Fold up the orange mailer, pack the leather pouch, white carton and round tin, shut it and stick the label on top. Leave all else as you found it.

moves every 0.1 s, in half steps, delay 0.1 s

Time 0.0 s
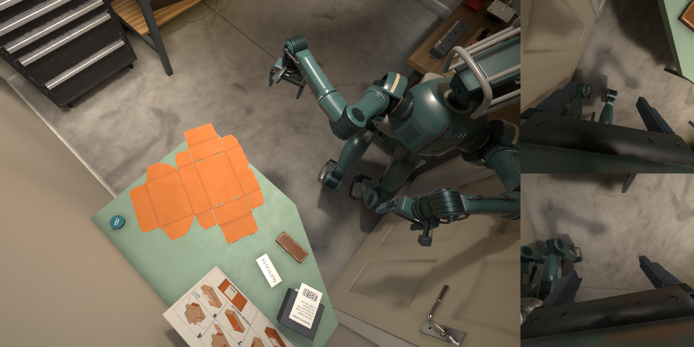C570 R539709414499600500410499544110e578663351 L625699284501600500410501544110e698656291

hold
R500494500 L500494500
R500480500e500482500 L500480500e500482500
R500464500e500464500 L500464500e500464500
R500454500e500454500 L500454500e500454500
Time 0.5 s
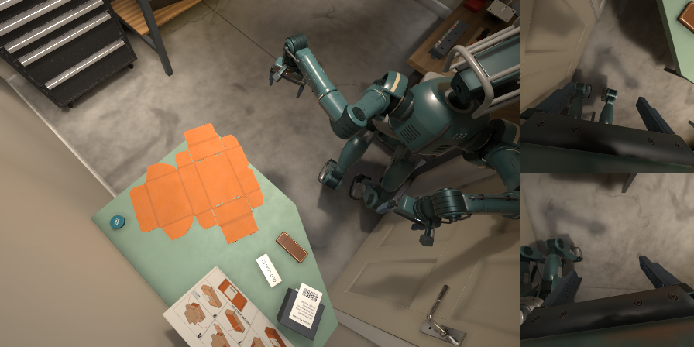C570 R539707414499600500410499544110e578661351 L625696284501600500410501544110e698655291

R500458500e500456500 L500458500e500456500
R500470500e500466500 L500470500e500466498
R500486500 L500486500e500482498
hold
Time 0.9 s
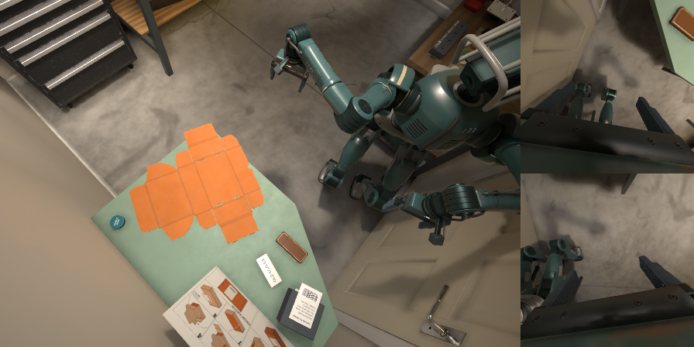C570 R539699414499600500410499544110e578652351 L625688284501600500410501544110e698646291

hold
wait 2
R500500500
B503498497
B507493491
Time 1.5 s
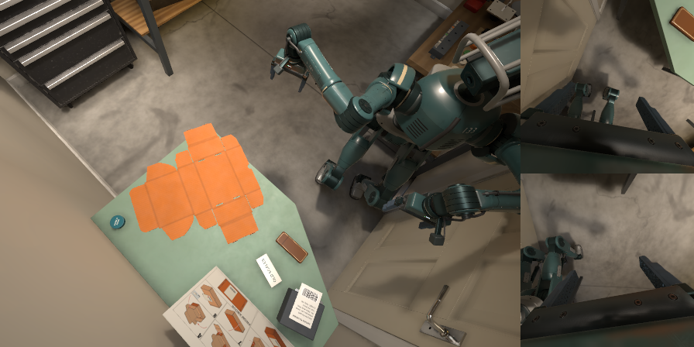C570 R539699414499600500410499544110e578652351 L625688284501600500410501544110e698645290

B513488485
B518484480
B522480474
B526476469
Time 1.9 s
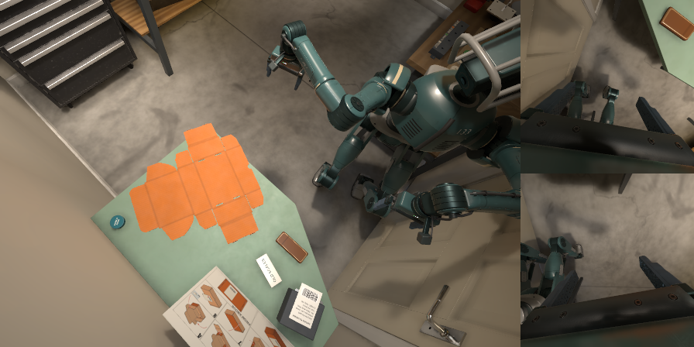C570 R534699418499600500412499548110e571652352 L615688284501600500412501548110e689645288

B530472464
B534468460
B537466457
B539463454
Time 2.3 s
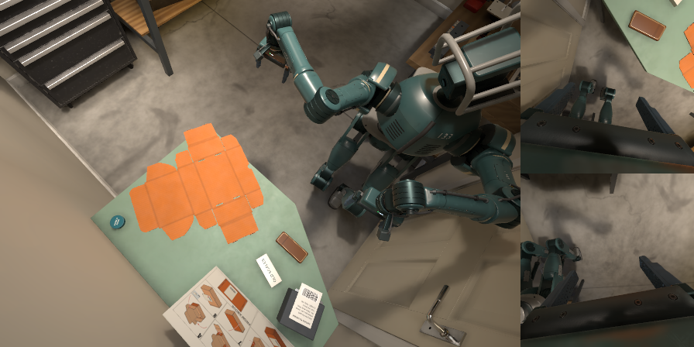C570 R522699427499600500417499556110e553652359 L590688286501600500417501556110e663645282

B541461450
B542459449
B544458448
B544458448
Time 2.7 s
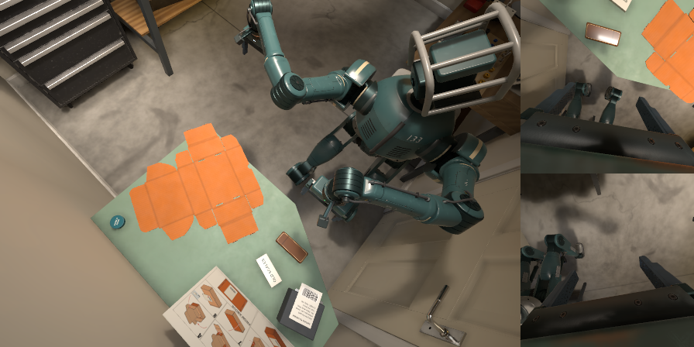C570 R508699442499600500426499567110e528652370 L554688293501600500426501567110e627645279

B544458447
B542460448
B541461451
B539463453
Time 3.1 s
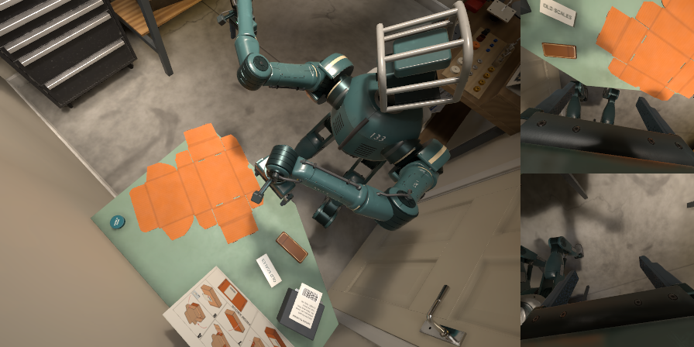C570 R494699461499600500437499578110e503652387 L517688306501600500437501578110e587645282

B537465456
B534468459
B531471464
B527475468
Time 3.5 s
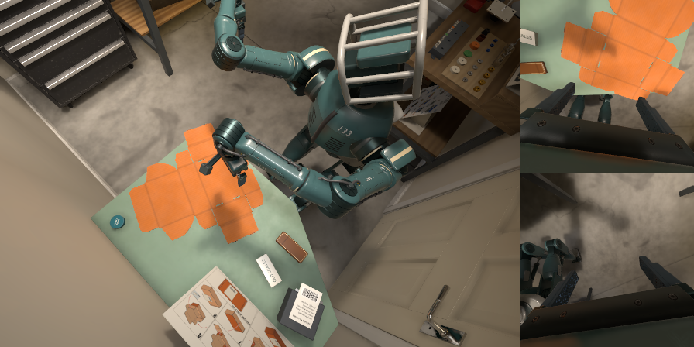C570 R485699478499600500448499585110e484652403 L488688322501600500448501585110e554645288

B523479473
B518483478
B513488484
B508493490
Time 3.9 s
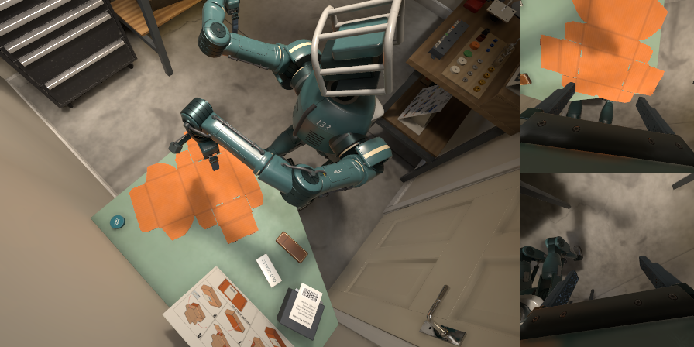C570 R480699490499600500455499589110e473652415 L470688334501600500455501589110e533645295

hold
hold
hold
hold
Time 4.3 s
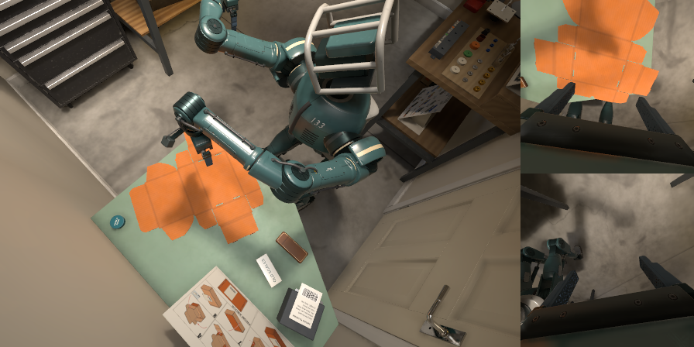C570 R479699492499600500456499590110e471652418 L467688336501600500456501590110e529645296

hold
R500500500500500500460 L503520470500500500460
R500500500500500500460 L506538438500500500460
R500500498500500500460 L506548419500500500460
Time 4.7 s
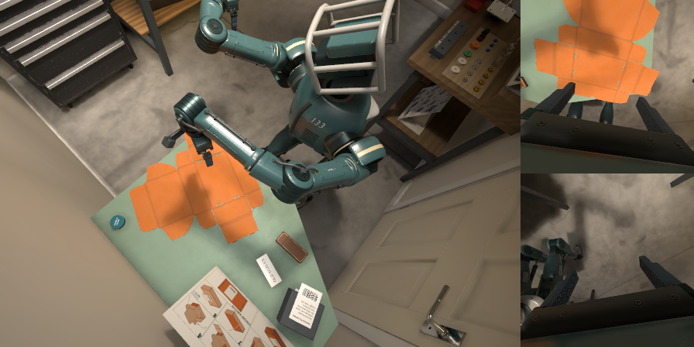C570 R479699492499600500456499590108e471652418 L467690334501600500457501590107e530646295

R500500500500500500460 L505548421500500500460
R500500500500500500460 L506548426500500500460e526520446
R500500500500500500460 L506548426500500500460
R500500500500500500460 L507548424500500500460
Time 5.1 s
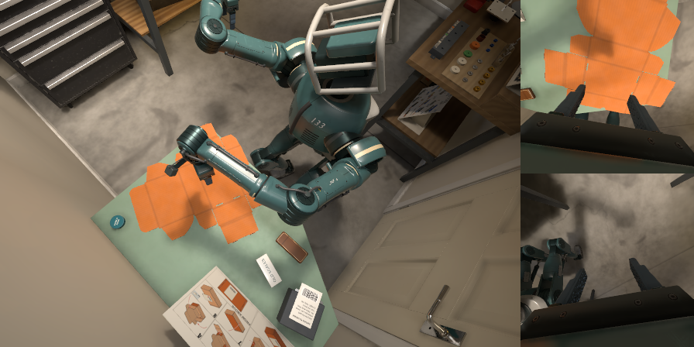C570 R479699492499600500456499590072e471652418 L469700318501600500457500590071e534651282

R500500500500500500460 L507548424500500500460
R500500500500500500460 L507546424500500502460
R500500500500500500460 L507548424500500502460
R500500500500500500464 L507548424500498500465e524524466
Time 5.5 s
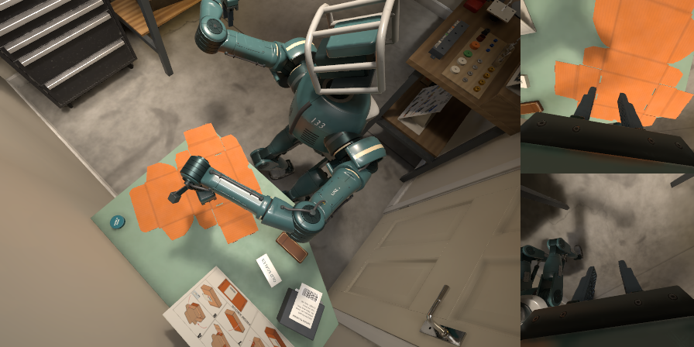C570 R479699492499600500456499590036e471652418 L470710303500600500457500590035e539657273

L507548424e523522470
L507546424e523524472
L506544430e520526476
L504528454e513512487
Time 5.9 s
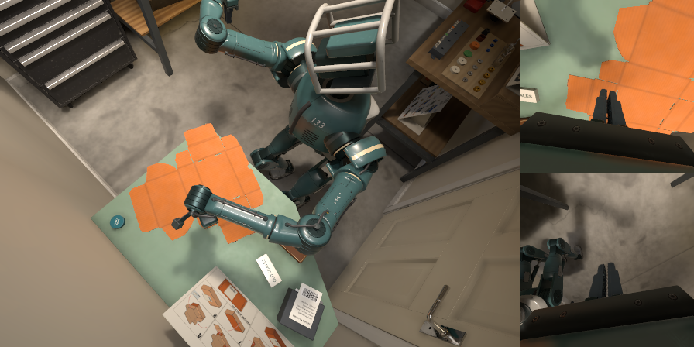C570 R479699492499600500456500590000e471652418 L472720287500600500456500590000e544662266

Le505504495
L500498500
hold
hold
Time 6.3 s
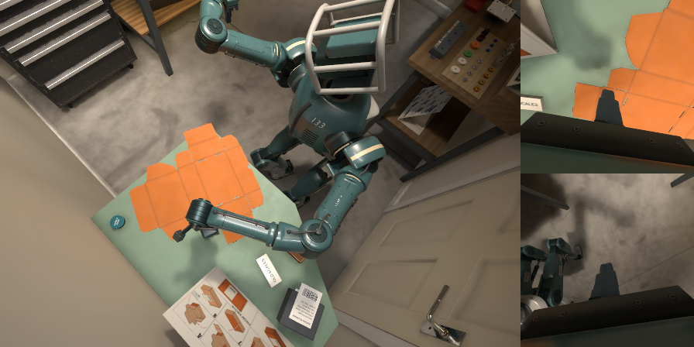C570 R479699492499600500456499590000e471652418 L472723281500600500456500590000e545664264

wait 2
R498498500
R492496498502498500500
R487494495502496498500
R479494493502496498500
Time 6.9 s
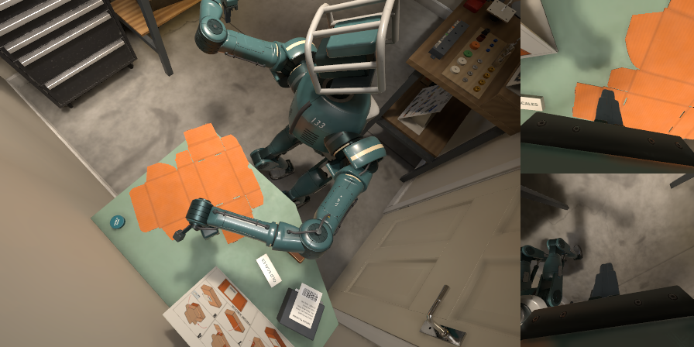C570 R478699492499600501456499590000e471652417 L472723281500600500456500590000e545664264

R474492490502494498500
R468490487505492497500e499514479
R465490482505490497500e497520477
R458488476505490497500e498522473
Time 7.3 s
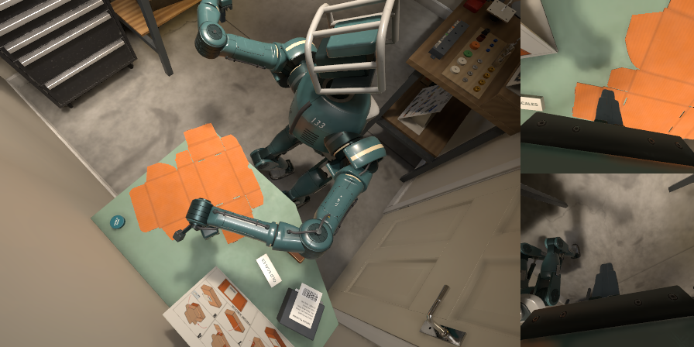C570 R473697489501600504451497587000e471654414 L472723281500600500456500590000e545664264

R453488473505488497500e499522469
R446490465507486495500e502522466
R444492459508486494500e502526462
R440496450506484493500e503532460
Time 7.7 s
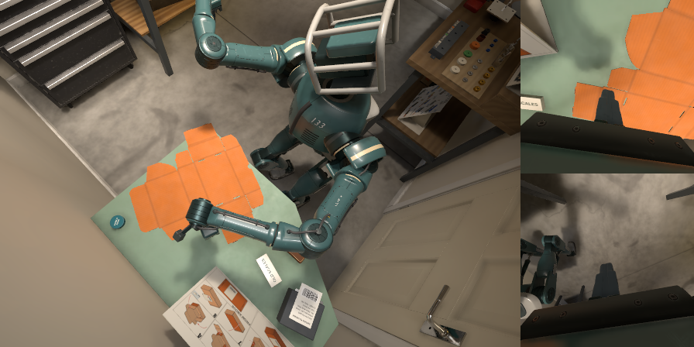C570 R462695483504600508443495582000e471658408 L472723281500600500456500590000e545664264

R437498441506482491500e505532458
R435504432507480489500e508536455
R436508422509480488500e511540451
R438514410509480488500e513544450
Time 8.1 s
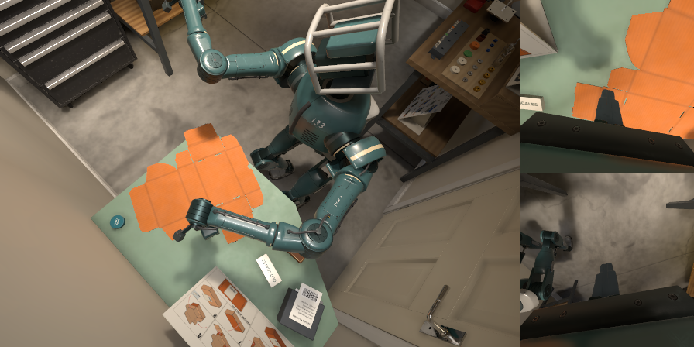C570 R448695468511598515431496573000e473667396 L472723281500600500456500590000e545664264

R442520401509482486500e518548449
R450526394512484482500e522552449
R459528392518488482500e523558452
R469526399526494485500e527562455
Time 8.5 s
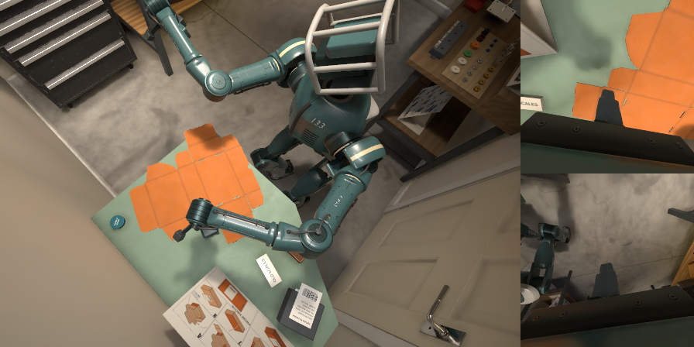C570 R438699449519595524424499565000e476675388 L472723281500600500456500590000e545664264

R482518416533504489500e527562463
R491504439542514497500e523554472
R496486462548522507500e518546482
R500472482550526515500e517544489
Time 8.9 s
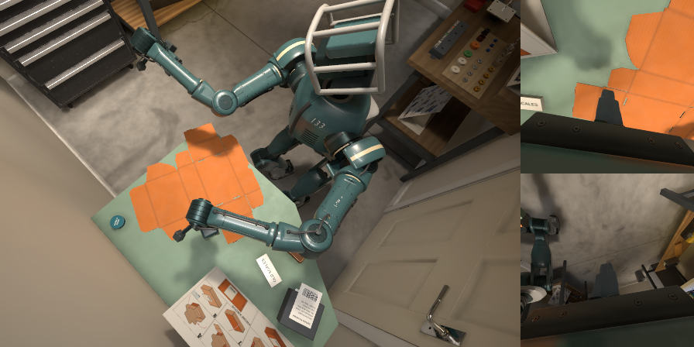C570 R435702433526584547427485566000e481688380 L472723281500600500456500590000e545664264

R503462495552528522500e509540498
R503452497555530529500e508536500
R505444495556528535500e507538504
R506440491557526537500e507536506
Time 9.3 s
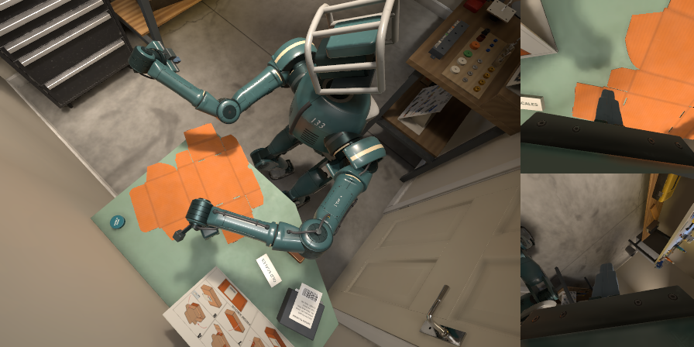C570 R435693431525566571447448567000e484696379 L472723281500600500456500590000e545664264

R510440484558524542500e507536506
R510440476560520544500e507536506
R509438467560516544500e506536510
R509438461558510542500e501532515
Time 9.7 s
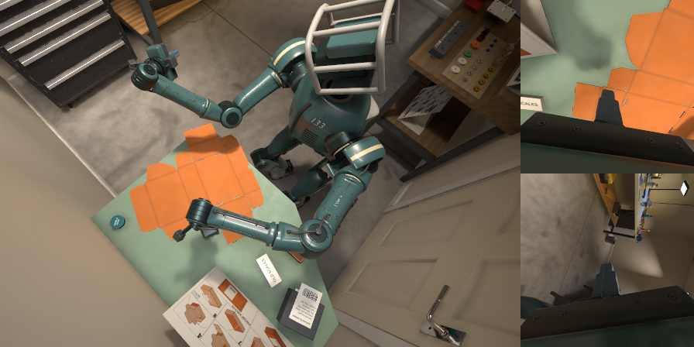C570 R437680427522538590478412543000e485704380 L472723281500600500456500590000e545664264

R509438453557504539500e500530516
R508438446556500535500e497528522
R508440444555496527500e492526525
R507444440555496519500e490522528
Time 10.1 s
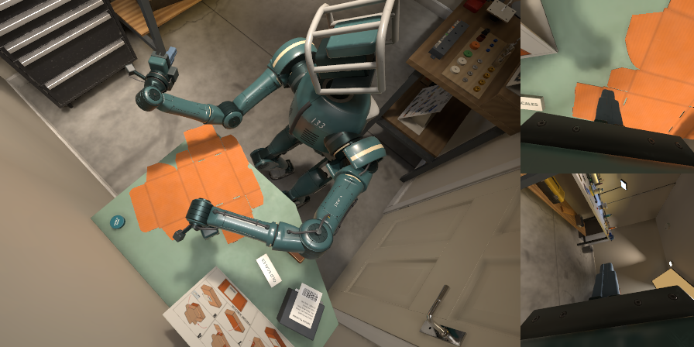C570 R439667417518505598505400504000e485710383 L472723281500600500456500590000e545664264

R506448436555498510500e486518534
R503456433554500504500e483514537
R503464431556502498500e483514541
R502474427556504496500e482512545
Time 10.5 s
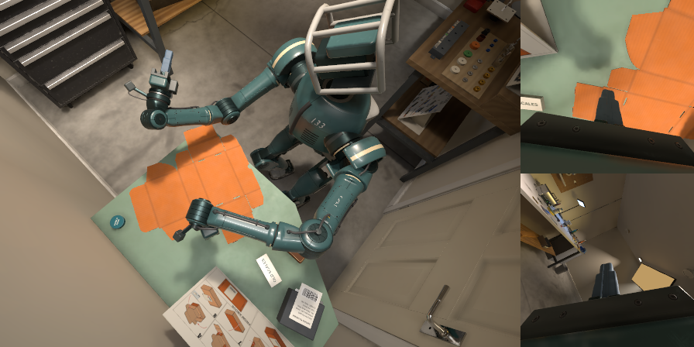C570 R440657403517467593512407465000e483714390 L472723281500600500456500590000e545664264

R503488423559508495500e481512547
R502498418561512493500e481510549
R500504416561516491500e483506549
R499504412564522488500e482502551
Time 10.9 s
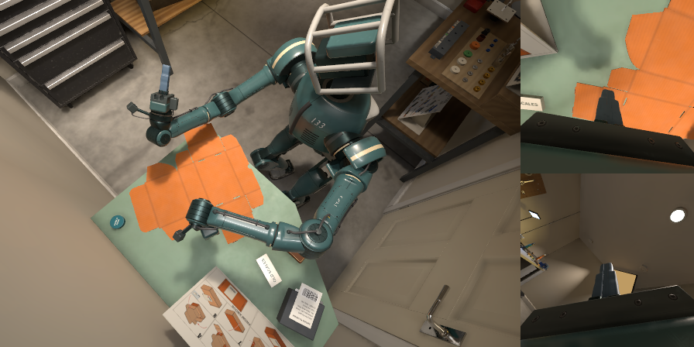C570 R440655387519431570505430429000e479716399 L472723281500600500456500590000e545664264

R498500397569530483500e482500553
R500492379573542477500e479494555
R506484364572554479500e480486551
R515486360569564485500e481482547
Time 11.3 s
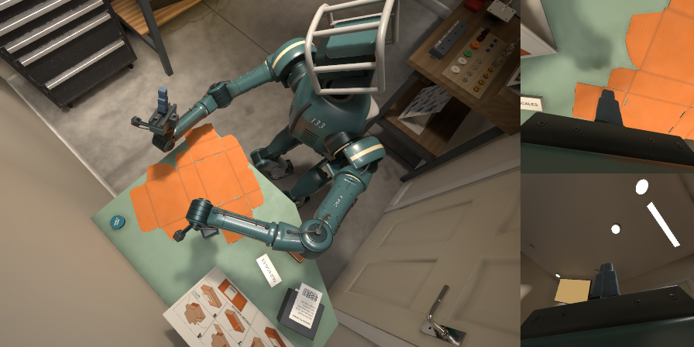C570 R440655364519405523477473406000e475716410 L472723281500600500456500590000e546664264

R521498361567568494500e484482544
R526514366564570506500e485480542
R530528376562570518500e485476538
R530544386559572528500e487476538
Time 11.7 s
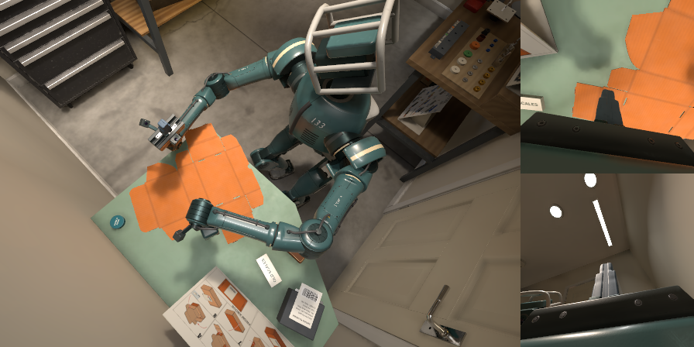C570 R444656336515406469435514426000e472712418 L472723281500600500456500590000e545664264

R528556402557572537500e487474538
R522568419555570547500e489476539
R514570438551566557500e490472537
R506572454549562564500e490468537
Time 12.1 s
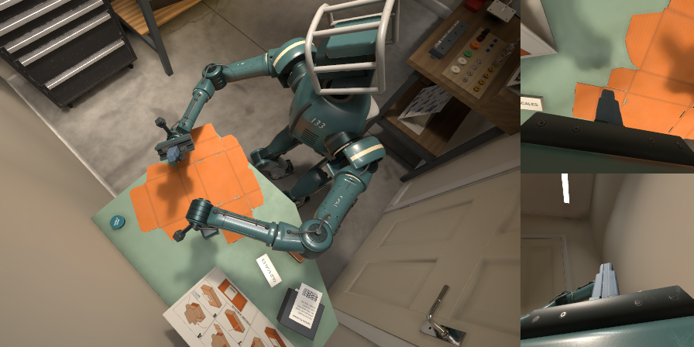C570 R449669317512432428404511474000e469708426 L472723281500600500456500590000e545664264

R499570469546558568500e492470537
R489568483543554573500e494470538
R482564496542548577500e496470538
R475558509541544581500e496470536
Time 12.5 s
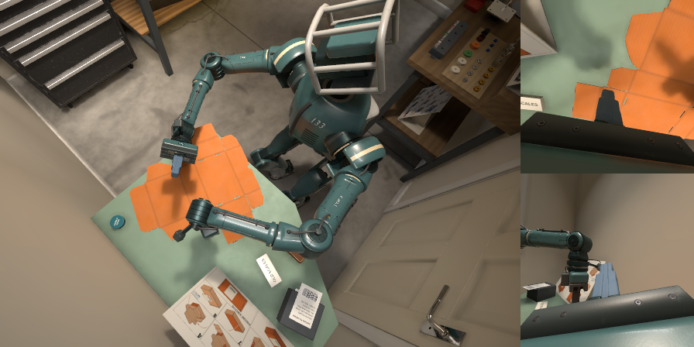C570 R448684311504463407407464511000e468702433 L472723281500600500456500590000e545664264

R469554518541540583500e498470536
R466548525541534583500e500470537
R462546531540530585500e502470537
R459544538542528585500e502470535
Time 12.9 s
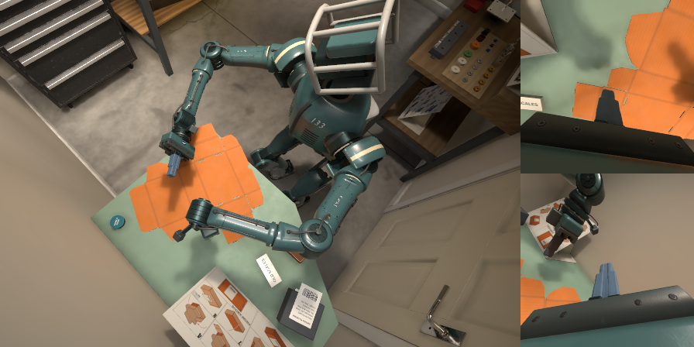C570 R441695315490491401448416513000e468696441 L472723281500600500456500590000e545664264

R457542544545524582500
R458538550550520581500
R454536557552518579500e508476537
R450534569555518574500e510472539
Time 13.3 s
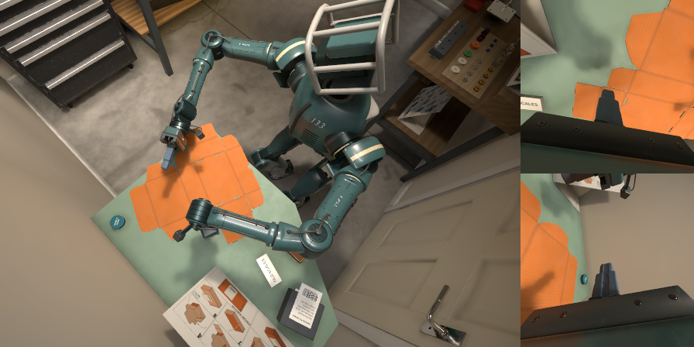C570 R431704327470516406511403480000e469689450 L472723281500600500456500590000e545664264

R441532587561520565500e514474546
R430526611562528545500e518476549
R430516630549540509500e523480554
R438510640521556462500e524484550
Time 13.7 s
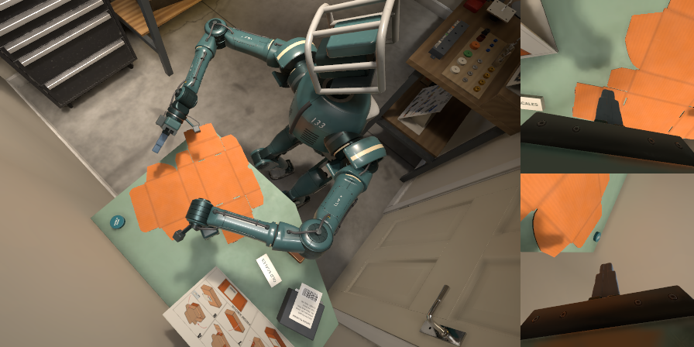C570 R420710345448536422533425443000e471686458 L472723281500600500456500590000e545664264

R458502632488570426500e524490546
R482498607465574410500e522496540
R502494580457572410500e517498526
R513490560455568416500e514500522
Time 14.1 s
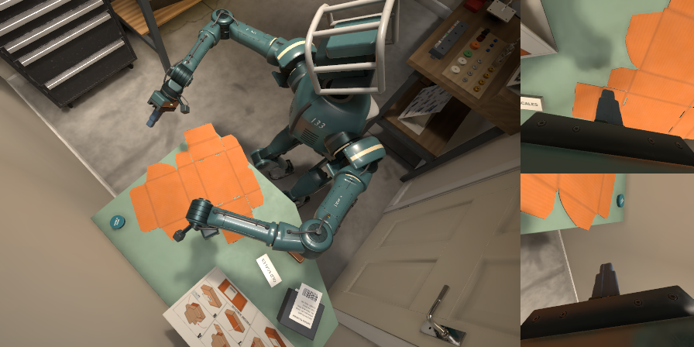C570 R413710370442560444465420451000e476683468 L472723281500600500456500590000e546664264

R522486550458564421500e512496519
R527486543459560425500e513500517
R531482536463556428500e511502515
R535484528467552429500
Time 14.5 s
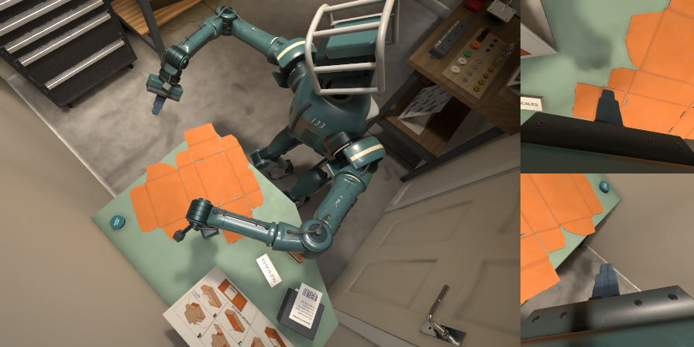C570 R418707381455572448415448501000e479683472 L472723281500600500456500590000e545664264

R536482522471550430500
R537482517475548431500
R537482510480544432500
R535486498484542435500
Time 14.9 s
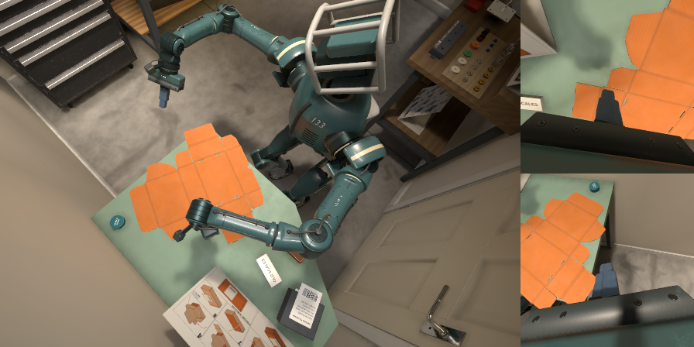C570 R426703385475579444408498539000e481683474 L472723281500600500456500590000e545664264

R531494482492538437500
R520508464499532438500
R510520447507524450500
R501528439514516464500
